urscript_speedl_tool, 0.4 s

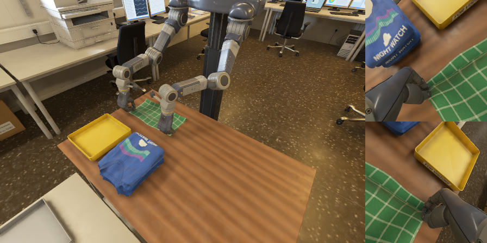R -296 684 858, 32 85 41, -52 52 -68, 0, tips 15 40 124, 21 53 125, 5 51 125, -13 47 122, -28 49 110. L -67 684 687, 31 86 41, 53 -52 68, 0, tips 14 -41 125, 20 -51 126, 3 -49 126, -13 -47 122, -28 -49 109. Base. Camera 1514, 1 68 73, 100 -1 0

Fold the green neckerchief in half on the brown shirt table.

speedl(in_tool([0.001, 0.025, 0.009, 0.06, 0.00, 0.00]), a=5) # right
rq_move(255) # right
set_thumb([0.000, 0.000, 0.000]) # right
set_index([0.000, 0.000, 0.000]) # right
set_middle([0.000, 0.000, 0.000]) # right
set_ring([0.000, 0.000, 0.000]) # right
set_little([0.000, 0.000, 0.000]) # right
speedl(in_tool([-0.002, -0.022, 0.009, -0.06, 0.01, 0.00]), a=5) # left
rq_move(255) # left
set_thumb([0.000, 0.000, 0.000]) # left
set_index([0.000, 0.000, 0.000]) # left
set_middle([0.000, 0.000, 0.000]) # left
set_ring([0.000, 0.000, 0.000]) # left
set_little([0.000, 0.000, 0.000]) # left
set_base([0.000, 0.000, 0.000])
